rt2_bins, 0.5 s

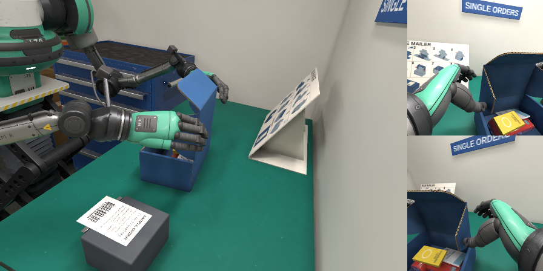R 590 -83 983, 29 73 -62, 92 -4 39, 74, tips 16 3 125, 21 91 125, 4 91 125, -12 92 121, -27 93 108. L 579 177 978, 34 -71 -62, -92 -11 -38, 74, tips 16 -3 124, 21 -91 126, 4 -92 125, -12 -92 122, -28 -93 108. Base. Camera 742 -534 1244, -20 85 -48, 96 28 9

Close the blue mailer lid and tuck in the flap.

0 129 146 125 155 147 149 58 126 128 127 128 128 128 128 128 128 128 128 128 128 128 128 130 110 123 101 144 109 57 127 128 128 128 128 128 128 128 128 128 128 128 128 128 128 128 128 128
